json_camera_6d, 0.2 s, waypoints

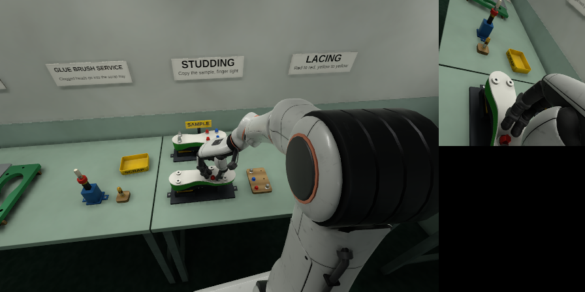R -26 115 797, 1 74 67, -89 -31 35, 22, tips 21 45 176, 33 88 178, 9 88 178, -14 57 94, -30 55 85. Base. Camera 761, 0 -75 -67
{"arm": {"position": [-0.026, 0.115, 0.797], "rotation": [-0.465, 0.598, -0.653, -0.885, -0.307, 0.349], "gripper": 0.022, "thumb": [0.021, 0.045, 0.176], "index": [0.033, 0.088, 0.178], "middle": [0.009, 0.088, 0.178], "ring": [-0.014, 0.057, 0.094], "little": [-0.030, 0.055, 0.085]}, "base": [0.000, 0.000, 0.000]}

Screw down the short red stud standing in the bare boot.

{"arm": {"position": [-0.025, 0.115, 0.800], "rotation": [-0.064, 0.667, -0.743, -0.998, -0.038, 0.052], "gripper": 0.022, "thumb": [0.021, 0.044, 0.176], "index": [0.033, 0.088, 0.178], "middle": [0.009, 0.088, 0.178], "ring": [-0.014, 0.057, 0.094], "little": [-0.030, 0.055, 0.084]}, "base": [0.000, 0.000, 0.000]}
